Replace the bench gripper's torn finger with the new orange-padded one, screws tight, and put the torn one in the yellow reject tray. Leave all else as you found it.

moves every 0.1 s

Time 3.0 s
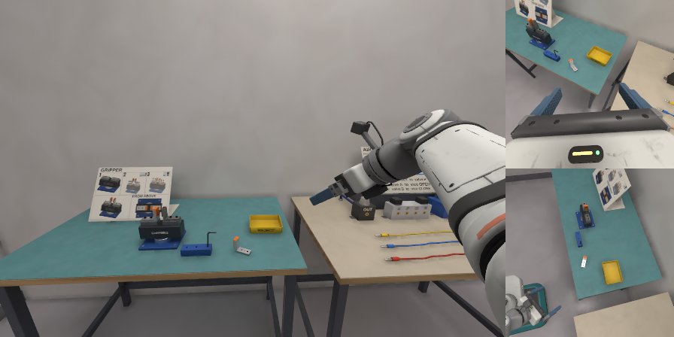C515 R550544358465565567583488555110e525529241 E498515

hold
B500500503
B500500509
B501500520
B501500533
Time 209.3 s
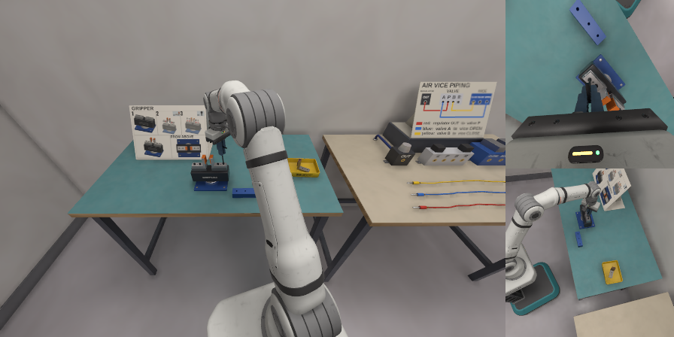C542 R469622415500600499447499415004e502539332 E483541

R500500500501446500500
R500500500500446500500
R500500500500447500500
R500500500500447500500
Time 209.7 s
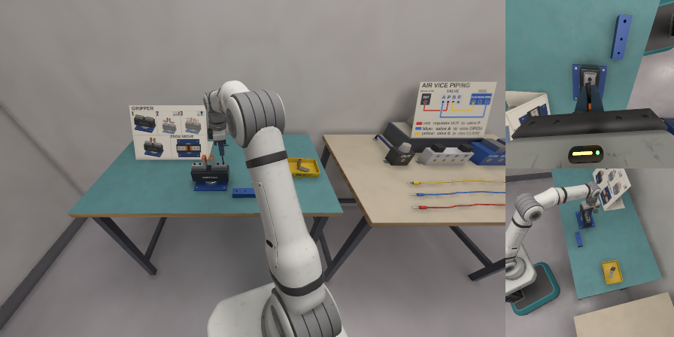C542 R469622415500600499525499403004e502539332 E483541

R500499500500446500500
R500499500500446500500
R500500500500446500500
R500501500500450500500
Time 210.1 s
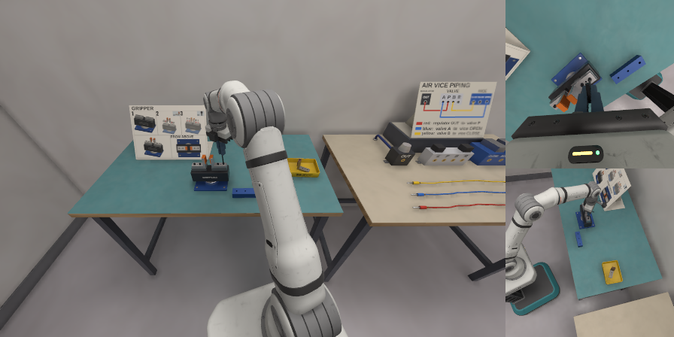C542 R469622415500600499587499451004e502539332 E483541

R500503500500469500500
R500505500500489500500
R500504500
hold
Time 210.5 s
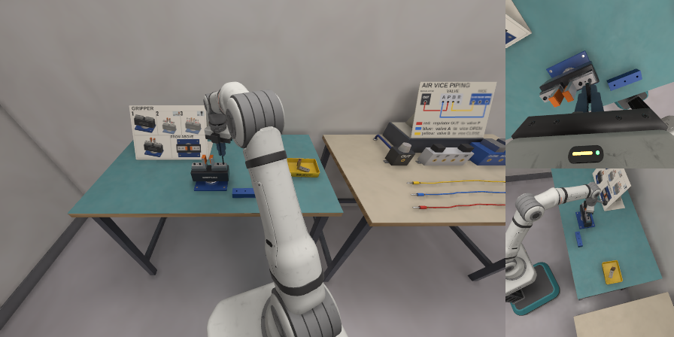C542 R469624415500600499595500468004e502539333 E483541

R500501500
hold
R500501500500504500500
R500501500500523500500
R500501500500543500500
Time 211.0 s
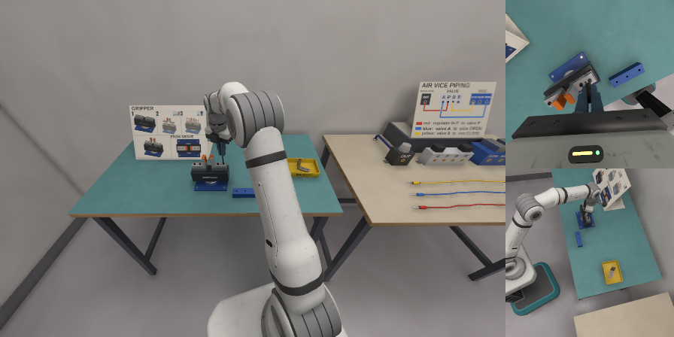C542 R469624415500600499585499447004e502539333 E483541

R500501500500553500500
R500501500500555500500
R500501500500556500500
R500501500500556500500
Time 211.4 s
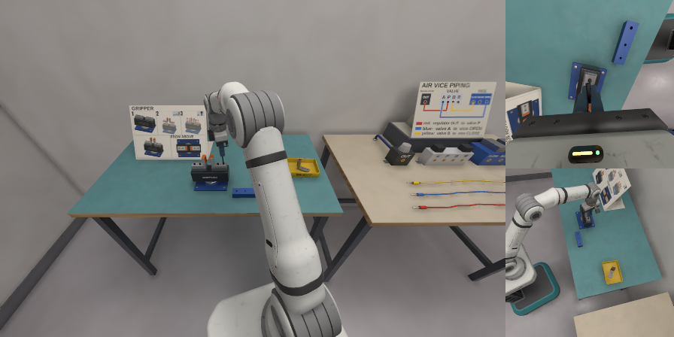C542 R469624415500600499520499402004e502539333 E483541

R500501500500555500500
R500501500500555500500
R500501500500556500500
R500501500500556500500
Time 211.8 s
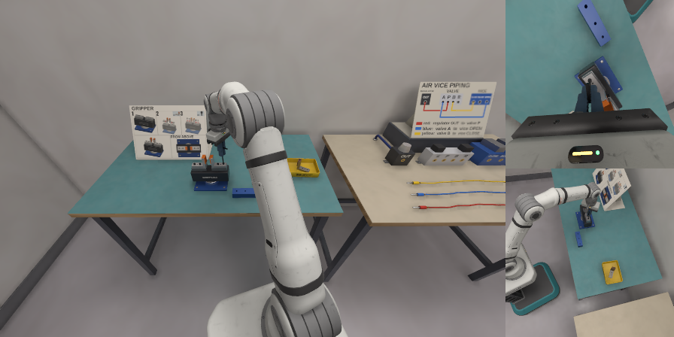C542 R469624415500600499442499419004e502539332 E483541

R500501500500556500500
R500501500500556500500
R500501500500555500500
R500501500500555500500
